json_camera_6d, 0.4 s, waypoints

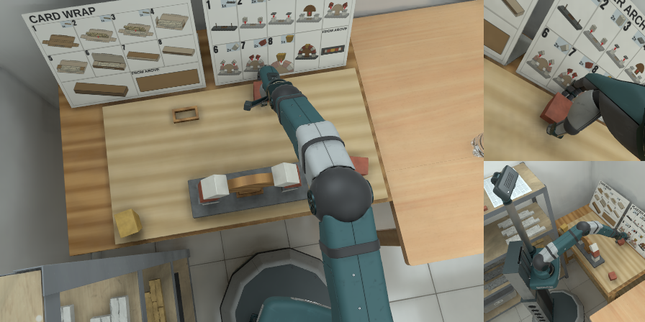R 61 -211 1106, -13 22 97, -3 -98 21, 67, tips 15 6 124, 21 89 126, 4 87 126. Base. Camera 1087, 1 -22 -98
{"arm": {"position": [0.061, -0.211, 1.106], "rotation": [-0.991, -0.001, -0.133, -0.028, -0.976, 0.214], "gripper": 0.067, "thumb": [0.015, 0.006, 0.124], "index": [0.021, 0.089, 0.126], "middle": [0.004, 0.087, 0.126]}, "base": [0.000, 0.000, 0.000]}

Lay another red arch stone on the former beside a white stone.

{"arm": {"position": [0.061, -0.210, 1.113], "rotation": [-0.991, -0.001, -0.132, -0.027, -0.977, 0.213], "gripper": 0.055, "thumb": [0.015, 0.012, 0.124], "index": [0.021, 0.085, 0.126], "middle": [0.004, 0.078, 0.126]}, "base": [0.000, 0.000, 0.000]}
